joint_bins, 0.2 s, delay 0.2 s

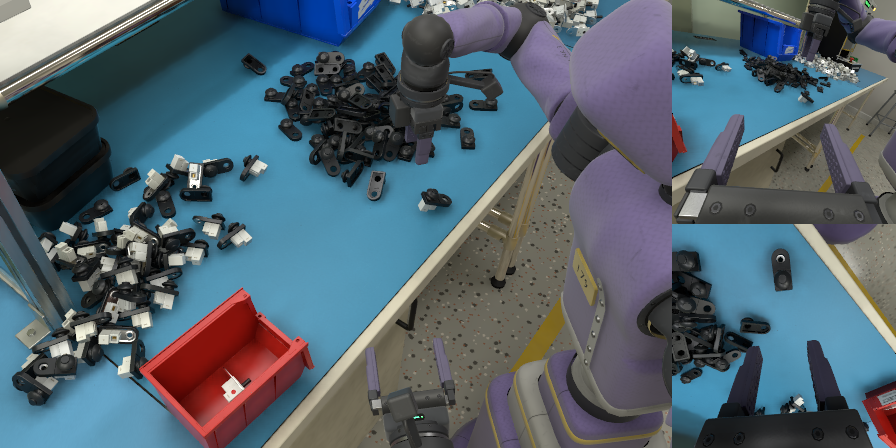R joints 113 89 -81 127 105 -109 -146, 261 -286 144, -1 0 -100, -11 99 0, 40. L joints 36 50 -37 107 145 -55 103, 339 41 119, -3 -100 7, -99 4 13, 68. Torso joints 256. Camera 462 413 791, -7 -65 -75, -99 12 0

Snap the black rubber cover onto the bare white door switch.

done
